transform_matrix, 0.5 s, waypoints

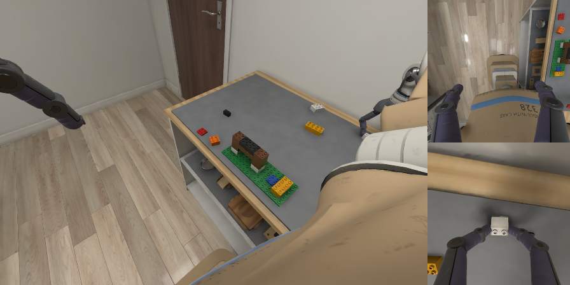R 93 -806 33, 0 0 -100, -99 -11 0, 26, tips 0 -20 146, 0 23 147. L 279 51 399, 0 0 -100, 0 -100 0, 126, tips 0 75 146, 0 -74 147. Base. Head -38 48. Camera 86 -53 510, 53 -41 -74, -62 -79 0
right matrix: 0.107 -0.994 -0.002 0.093 -0.994 -0.107 -0.001 -0.806 0.001 0.002 -1.000 0.033; gripper: 0.026; thumb: 0.000 -0.020 0.146; index: 0.000 0.023 0.147
left matrix: 1.000 0.000 -0.002 0.279 0.000 -1.000 0.002 0.051 -0.002 -0.002 -1.000 0.399; gripper: 0.126; thumb: 0.000 0.075 0.146; index: 0.000 -0.074 0.147
base: 0.000 0.000 0.000
head: -0.663 0.836

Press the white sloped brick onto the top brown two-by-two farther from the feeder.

right matrix: -0.060 -0.998 -0.003 0.097 -0.998 0.060 0.002 -0.800 -0.002 0.003 -1.000 0.077; gripper: 0.009; thumb: 0.000 0.014 0.127; index: 0.000 -0.026 0.116
